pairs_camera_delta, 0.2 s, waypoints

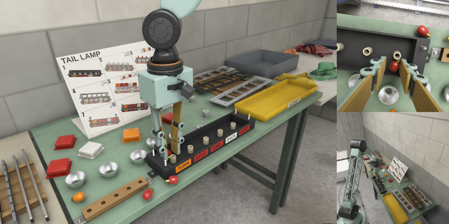R 3 109 680, 4 89 46, -79 31 -53, 34. Base. Camera 444, -5 -88 -46

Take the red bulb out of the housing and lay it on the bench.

position x=+2 y=+0 z=+0 rotation rx=-0.2 ry=-0.2 rz=+0.1 grip=-19 | base forward=+0 left=+0 turn_left=+0.0
